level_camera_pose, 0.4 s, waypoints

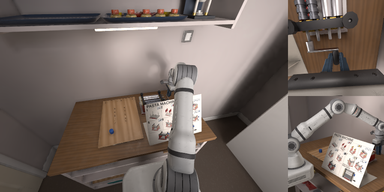R 231 639 732, -2 100 0, -19 -1 98, 17. Base. Camera 1608, 0 67 74, 100 0 0
R558660433498600500481499598017 B500500500

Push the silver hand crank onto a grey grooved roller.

R555660433497600500481500598000
